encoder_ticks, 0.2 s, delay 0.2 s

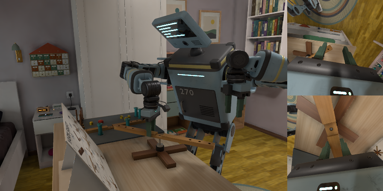R joints 121 6 -104 78 -81 80 -35, 519 14 99, 1 -3 -100, 96 27 0, 32. L joints 118 72 -74 125 -77 105 -153, 379 331 223, 1 0 -100, 49 87 0, 52. Torso joints 430. Base. Camera 1213 634 482, -71 -67 -22, -68 73 -3
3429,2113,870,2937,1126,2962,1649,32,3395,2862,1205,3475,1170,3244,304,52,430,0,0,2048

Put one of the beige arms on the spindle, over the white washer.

3418,2112,864,2935,1117,2952,1650,23,3395,2862,1205,3475,1170,3244,304,52,430,0,0,2048
